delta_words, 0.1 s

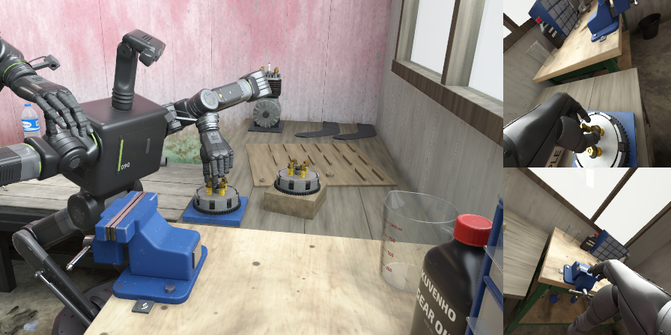R -370 238 820, 30 94 -17, 82 -35 -46, 96, tips 15 -12 123, 21 106 124, 4 106 125, -13 107 122, -28 104 102. L -101 435 1072, 0 100 0, -47 0 88, 13, tips 21 -26 125, 15 -63 125, 7 -43 74, -10 -40 66, -22 -39 59. Base. Camera 541, 1 34 94, 100 -2 0

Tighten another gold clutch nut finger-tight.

R right 2 away 1 tipaway 0 L left 4 away 7 tipaway 0 close 6t494495499i500499500m500500500r500500500l501500499
